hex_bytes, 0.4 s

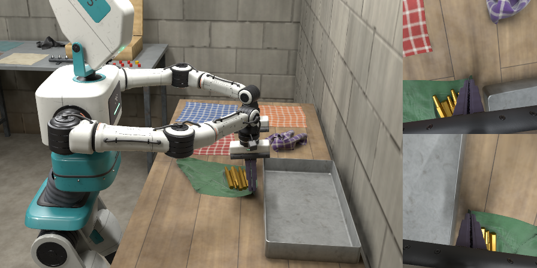R 174 836 1425, 10 100 -1, -99 10 10, 2. L 197 836 1634, 10 100 -1, 99 -10 -10, 2. Base. Camera 876, 0 41 91, 100 0 0

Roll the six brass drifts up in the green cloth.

8008A977C93B807800F9C7FE7547746BF7FC7FFFA1800800800
